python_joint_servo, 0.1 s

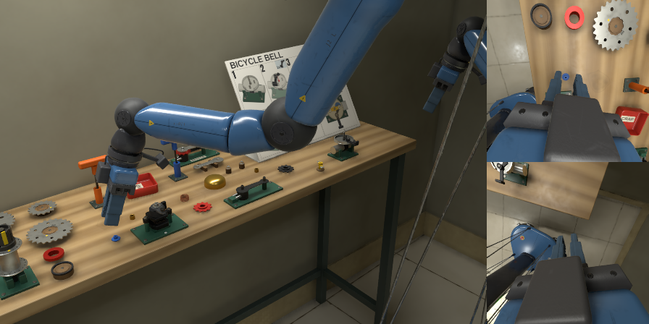R joints 18 -1 115 17 -101 -51, 460 -271 134, 27 21 -94, 62 -79 0, 14. L joints 45 20 74 -14 -79 44, 420 635 63, 0 35 -94, 100 -2 0, 26. Torso joints 801. Base. Camera -516 733 603, 83 -36 -43, -42 -91 -4
right.servo_j([0.313, -0.023, 2.002, 0.296, -1.766, -0.889])
right.gripper.move(0.014)
left.servo_j([0.789, 0.357, 1.284, -0.251, -1.385, 0.776])
left.gripper.move(0.026)
torso.move(0.801)
base.move(0.000, 0.000, 0.000)

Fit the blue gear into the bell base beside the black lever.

right.servo_j([0.312, -0.023, 2.002, 0.293, -1.766, -0.893])
left.servo_j([0.792, 0.356, 1.264, -0.249, -1.355, 0.774])
